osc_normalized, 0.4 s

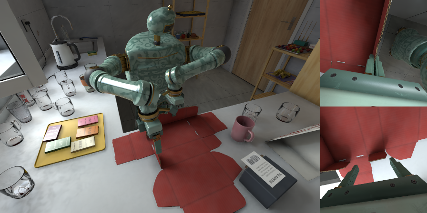R 685 -195 909, 8 7 -99, 100 4 8, 90. L 509 -34 861, 1 0 -100, -100 -2 -1, 3. Base. Camera 1051 -295 1369, -75 26 -61, 33 94 -1

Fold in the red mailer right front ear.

[0.072, 0.018, -0.309, -0.071, 0.129, -0.002, -0.63, 0.000, 0.000, 0.000, 0.000, 0.000, 0.000, 1.00, 0.000, 0.000, -0.001]
